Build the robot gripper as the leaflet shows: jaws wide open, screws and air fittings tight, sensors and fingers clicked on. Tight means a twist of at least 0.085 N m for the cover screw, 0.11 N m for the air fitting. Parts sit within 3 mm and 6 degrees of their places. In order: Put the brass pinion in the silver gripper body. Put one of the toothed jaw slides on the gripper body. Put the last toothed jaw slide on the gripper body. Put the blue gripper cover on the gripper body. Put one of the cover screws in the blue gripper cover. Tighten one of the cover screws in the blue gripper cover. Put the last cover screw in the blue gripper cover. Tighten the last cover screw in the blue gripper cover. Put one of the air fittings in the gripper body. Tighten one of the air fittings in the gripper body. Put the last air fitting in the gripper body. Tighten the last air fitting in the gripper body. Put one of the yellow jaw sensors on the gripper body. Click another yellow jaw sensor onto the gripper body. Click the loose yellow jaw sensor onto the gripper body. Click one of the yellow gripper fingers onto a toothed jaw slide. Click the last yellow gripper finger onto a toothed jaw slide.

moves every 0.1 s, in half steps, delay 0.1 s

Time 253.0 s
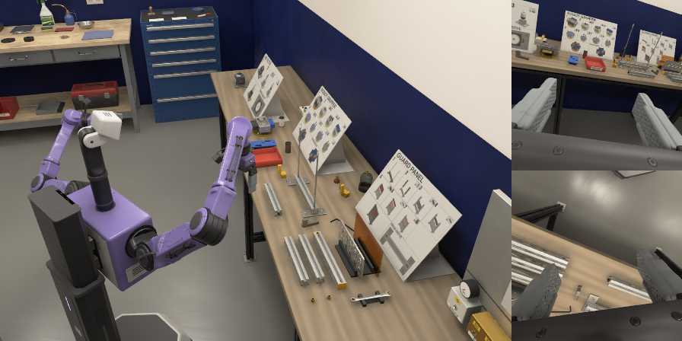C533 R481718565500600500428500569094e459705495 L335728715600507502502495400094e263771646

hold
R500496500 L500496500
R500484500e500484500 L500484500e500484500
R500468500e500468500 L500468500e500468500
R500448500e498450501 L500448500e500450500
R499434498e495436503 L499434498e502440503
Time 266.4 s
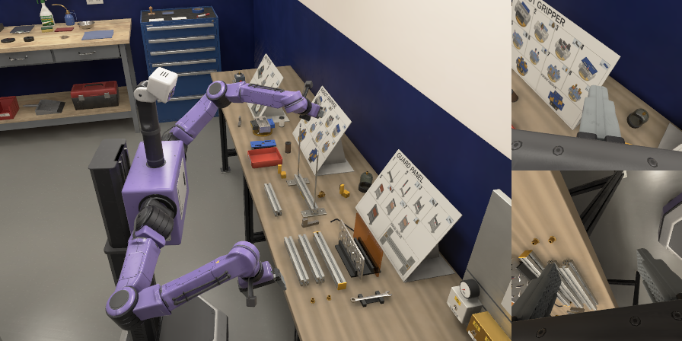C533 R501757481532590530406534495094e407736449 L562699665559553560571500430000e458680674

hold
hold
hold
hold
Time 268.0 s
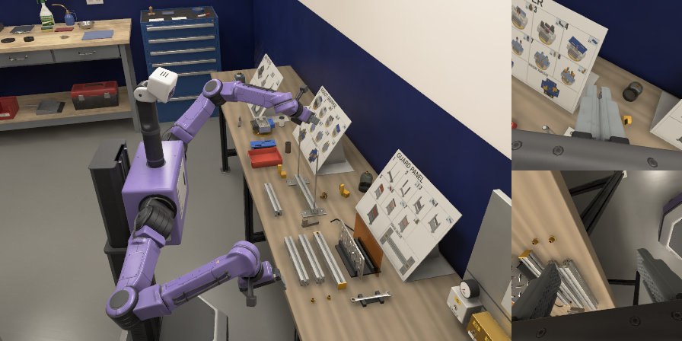C533 R501757481532590530406534496094e407736449 L555705656567561542552502415004e453681683

L419560410495582532500
L419560414498584533503
L422560422501584533500
L425560430503584534503
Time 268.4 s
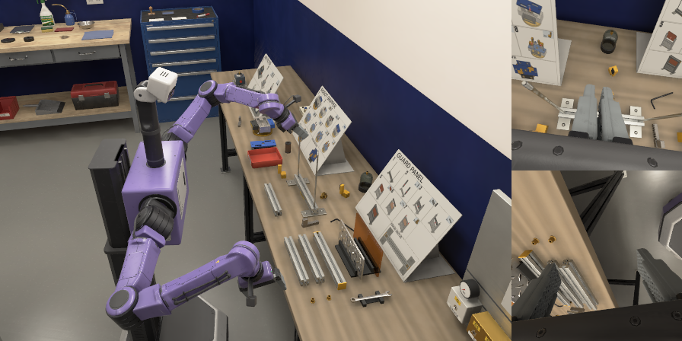C533 R501757481532590530406534496094e407736449 L544713644568571515517505402008e447687693

L429562439508582533500
L433560446511582531500
L437562456514582529500
L441560462516584528504
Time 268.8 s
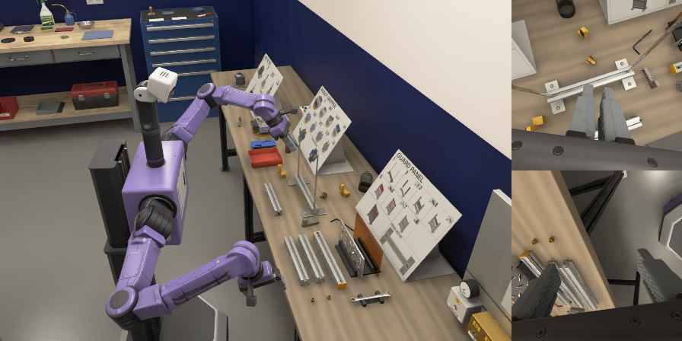C533 R502757481532590530406534496094e407736449 L532723633554583488467508406011e445692698

L447560471519582526500
L454560478523582523500
L463558484525582519500
L473558489528580517504
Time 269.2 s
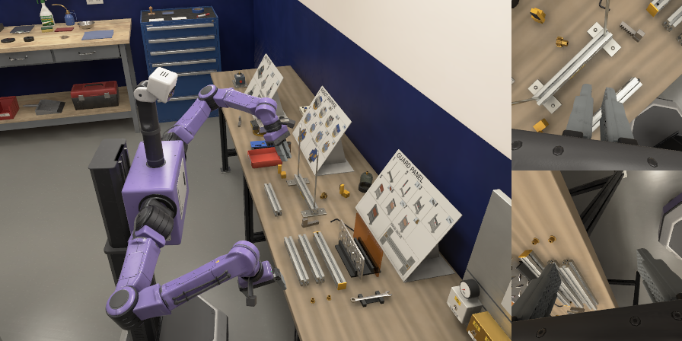C533 R501757482532590530406534496094e407736449 L525732629537590479434510426015e446694699

L486558493530580513500
L499558496531580511500
L518556498531580506500
L534556501531580503504
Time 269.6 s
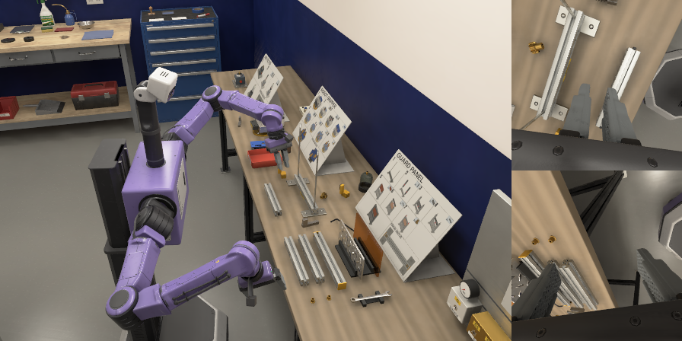C533 R501757481532590530406534496094e407736449 L522742627519597482406513467019e450694696

L555556504532580498500
L574556506532578493500
L598556510531578489500
L615556510530578487504
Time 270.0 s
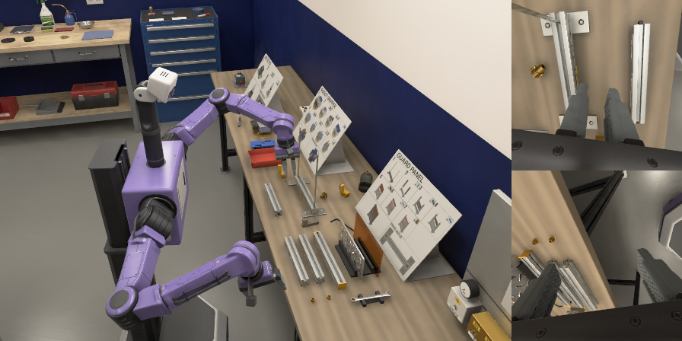C533 R501757481532590530406534496094e407736449 L530750628514599492402515511023e458693688

L628558511528578484500
L632564511526576481500
L622568510521566481500
L602572509517554482500
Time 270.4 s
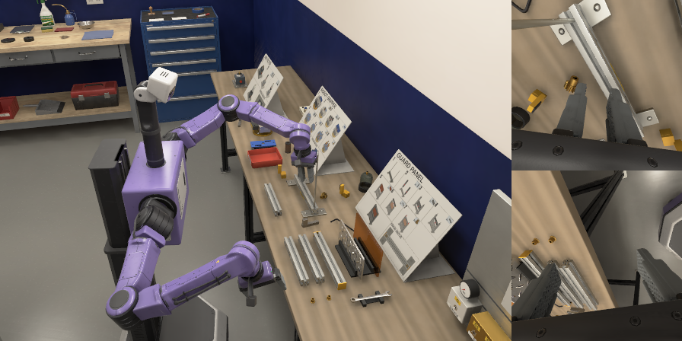C533 R502757481532590530406534496094e407736449 L549760629519598499416517551027e468697677

L571572506510538486500
L543568503505524489500
L520550501
L508528502
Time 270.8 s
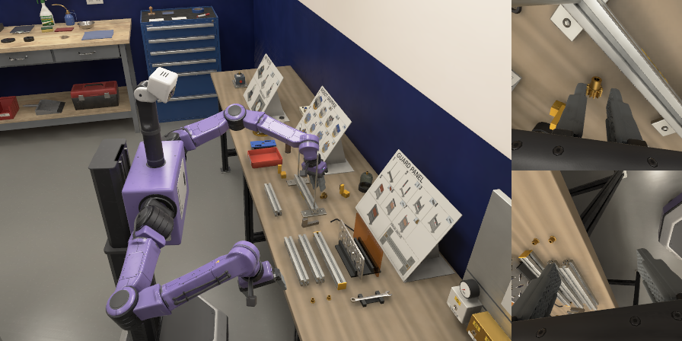C533 R502757481532590530406534496094e407736449 L560769630525597500429518568027e473704670

hold
hold
hold
L500502500
L502506499
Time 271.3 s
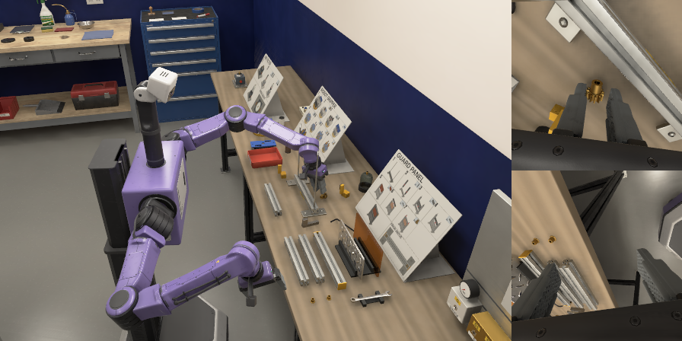C533 R502757481532590530406534496094e407736449 L561773630527596500431519570027e474706671

L502510499
L503512501
L503514501501498502500
L503514501
